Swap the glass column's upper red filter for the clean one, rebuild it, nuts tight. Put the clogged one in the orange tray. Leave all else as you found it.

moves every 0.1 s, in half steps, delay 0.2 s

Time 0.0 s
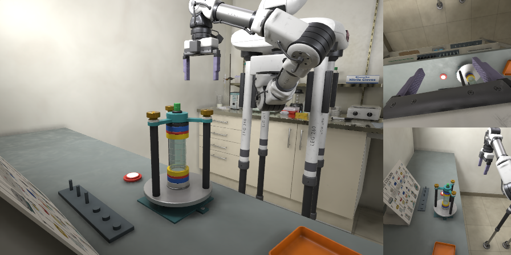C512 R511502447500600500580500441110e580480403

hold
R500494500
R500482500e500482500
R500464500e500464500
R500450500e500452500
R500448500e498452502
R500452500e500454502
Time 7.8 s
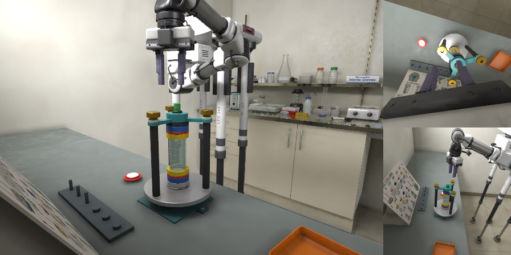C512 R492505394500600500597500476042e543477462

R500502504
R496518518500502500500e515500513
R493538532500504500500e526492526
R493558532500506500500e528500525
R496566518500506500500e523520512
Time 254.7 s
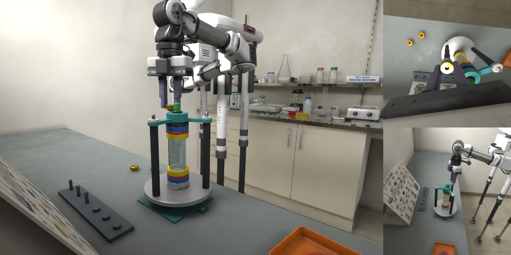C512 R490521400500600500592500462028e551481464

R500500500500378500500
R500500500500374500500e499468512
R500500500500374502500
R500500500500376502500
R500500500502376500500
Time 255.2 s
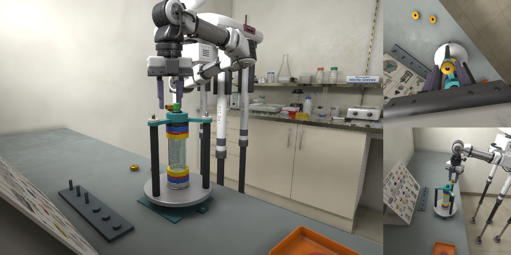C512 R490521400500600500587500549036e550475466

R500500500502376500500e495482506
R500500500500374500500e500494504
R500500500500374500500e502496504
R500500500500376502500e502502500
R500500500500376502500
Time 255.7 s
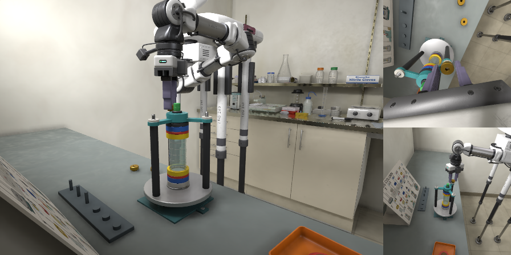C512 R490521400500600500494500600036e549471468

R500500500500374500500e502508498
R500498500502374500500
R500502500502376500500e498502498
R500500500500376500500e500500500
R498500500500376500500
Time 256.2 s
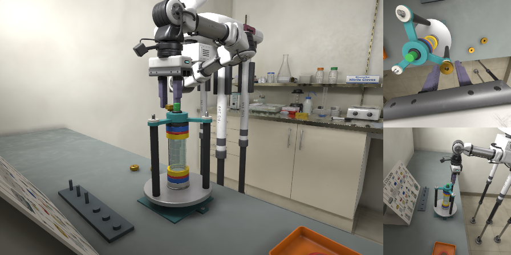C512 R490521400500600500408500538036e549470468

R500500500500374500500e502504500
R502500500500374500500
R500500500500376502500e504510498
R500498500500376500500e500502498
R500500500502376500500e498498500
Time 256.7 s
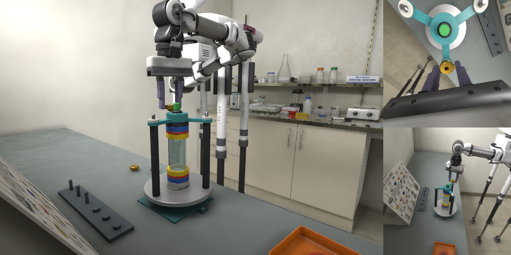C512 R490521400500600500425500434036e549470468

R500500500502374500500e498498500
R500500500500382500483
R500500500500424500500
R500500500
hold
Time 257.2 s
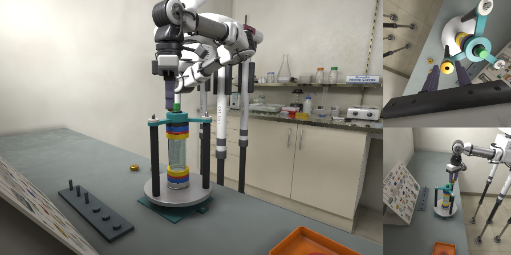C512 R490521400500600500522500402036e549469468

hold
hold
R500500500500508500500
R500500500500550500500
R500500500500594500500
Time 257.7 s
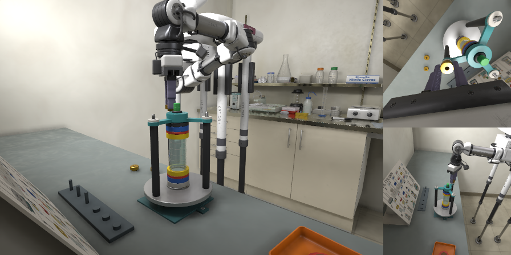C512 R490521400500600500526500403028e549469468

R500500500500618500500
R500500500500624500500e507538489
R500500500500626500500
R500500500500626500500
R500500500498624500500
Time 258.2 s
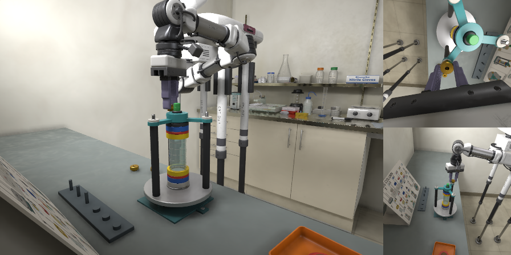C512 R490521400500600500442500419028e550477466

R500500500498624500500
R500500500500626500500e502504500
R500500500500626500500
R500500498498624500500e502510498
R500500500500624500500e500494502
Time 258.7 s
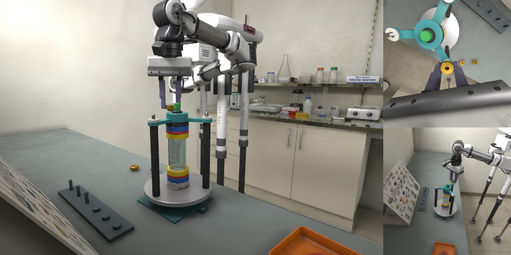C512 R490521400500600500402500517028e551481465

R498500500500626500500e500490504
R498500500498626500500
R498500500498626500500e500498500
R498502500498624500500e500492502
R498502500498624500500
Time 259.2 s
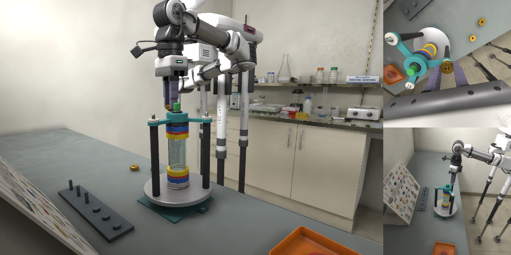C512 R490521400500600500472500596028e551481465

R498502500498626500500e500502500
R498502500498626500500e500494502
R498502500498626500500
R498502500498626500500e502504500
R498502500500626500500e502494504
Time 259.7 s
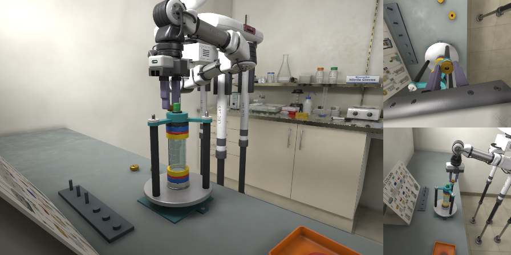C512 R490521400500600500574500567028e550481464

R500502502500624500500
R500502502500616500500
R500500502500576500500
hold
hold
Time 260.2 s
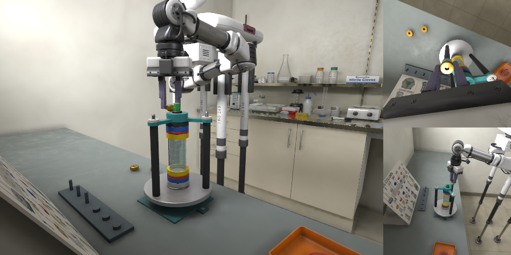C512 R490521400500600500595500468028e551482464

R500500500500500500500
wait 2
R500500502500498500510
R500500502500490500508
R500500502500448500500
R500500500500404500500
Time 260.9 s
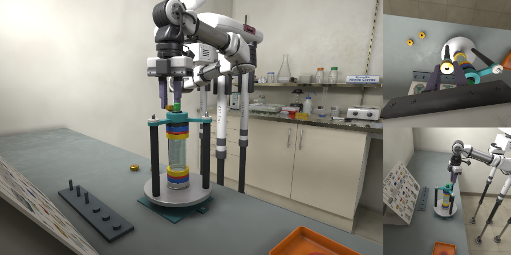C512 R490521400500600500593500464028e551482464

R500500500500380500500
R500500500500376500500
R500500500500376502500
R500500500500376502500e497466512
R500500500502376502500
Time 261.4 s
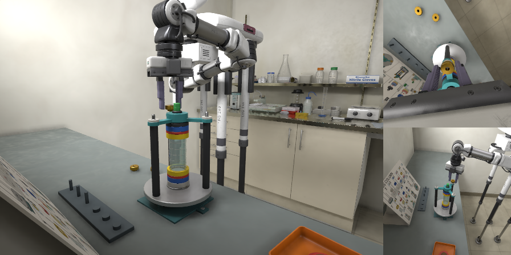C512 R490521400500600500581500558036e550477466

R500500500502374500500
R500500500500374500500e498488504
R500500500500376500500e500498502
R500500500500376502500e502504500
R500500500500376502500e500500500
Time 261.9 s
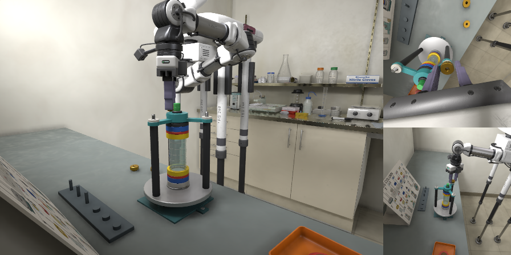C512 R490522400500600500483500599036e549471468

R500500500500376500500
R500500500502376500500e500504498
R500498500500374500500
R500502500500374500500e502506498
R500500500500376500500e500502500
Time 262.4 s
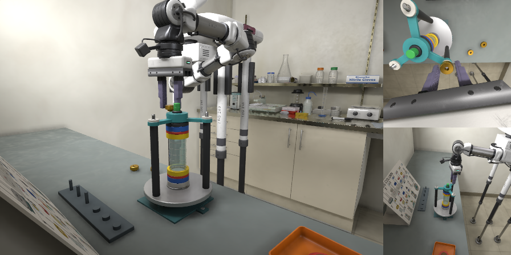C512 R490522400500600500404500528036e549471468

R498500500502376502500e500502500
R500500500502376500500e500504498
R500500500500376500500
R500500500500376500500e502502500
R500498500500374500500e500500500
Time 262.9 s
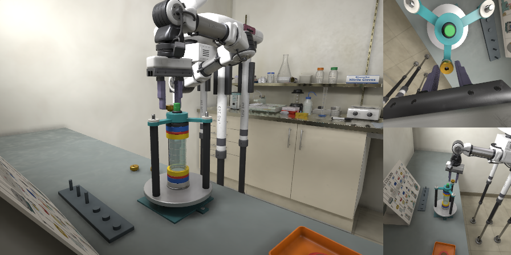C512 R490522400500600500432500426036e549471468

R500500500502376500500
R500500500502384500483e500498502
R500500500500424500500
Re502512496
hold
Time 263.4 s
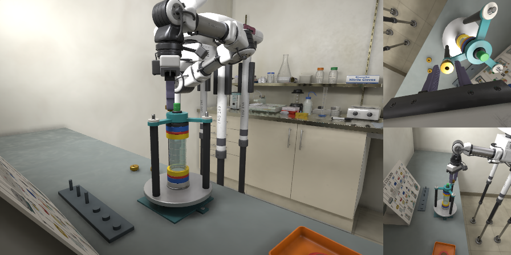C512 R490522400500600500524500403036e549470468

R500500500500500500500
hold
R500500500500508500500
R500500500500550500500
R500500500500596500500
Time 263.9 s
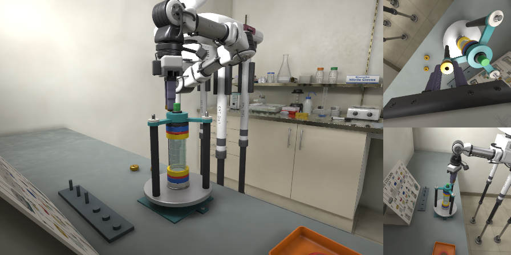C512 R490522400500600500524500403026e549471468

R500500500500620500500
R500500500498624500500
R500500500498624500500
R500500500498624500500
R500500498498624500500
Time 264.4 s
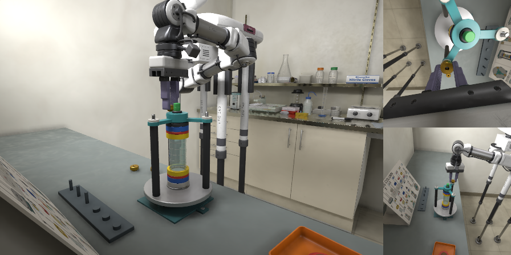C512 R490522400500600500432500426026e550478465

R500500498498626500500e502508498
R500500498498626500500
R500500498498624500500
R500500498498624500500e500496502
R498500498498626500500e499484506
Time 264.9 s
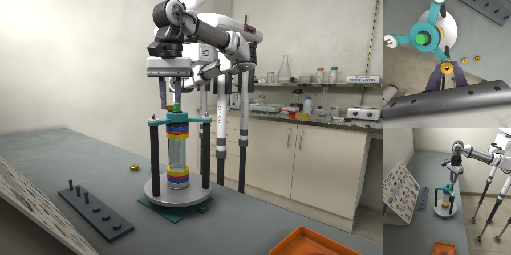C512 R490522400500600501404500528026e551482464

R498500498498626500500
R498500498498626500500e502500502
R498500500498624502500e502498502
R498500500498624502500
R498500500498626502500e502502500
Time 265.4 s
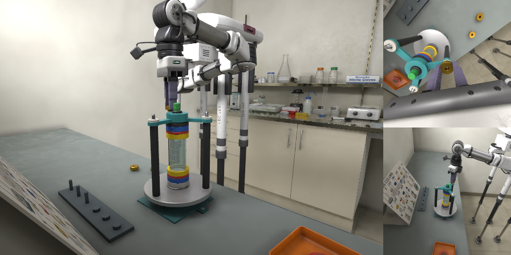C512 R490522400500600501484499599026e550480465

R498500500498626500500e502492504
R498500500498626500500
R498500500498626502500e502508500
R498500502500626502500e502494504
R498500502500624500500
